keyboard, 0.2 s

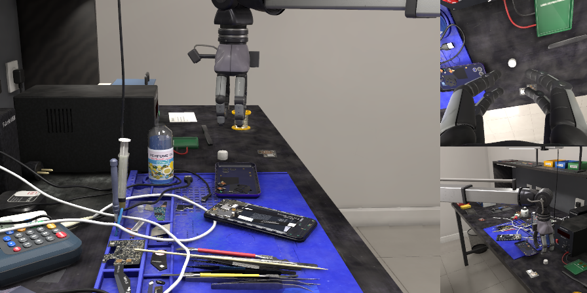R 27 216 993, 0 100 0, 11 0 99, 39, tips 18 -28 146, 18 27 147, -18 27 146, -18 -27 146. Camera 1087, 0 27 96, 100 -1 0

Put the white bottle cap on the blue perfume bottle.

> f19
